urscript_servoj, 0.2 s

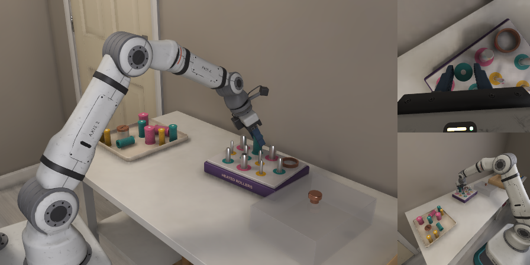R joints -7 32 87 -18 36 -144, 744 46 97, 45 -13 -88, -27 -96 0, 39. Torso joints 333. Camera -99 -916 676, 49 77 -40, 84 -54 -1
servoj([-0.1269, 0.5631, 1.5150, -0.3146, 0.6315, -2.5215])
rq_move(165)
set_torso([0.333])

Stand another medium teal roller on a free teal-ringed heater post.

servoj([-0.1276, 0.5444, 1.4980, -0.3009, 0.6654, -2.5381])
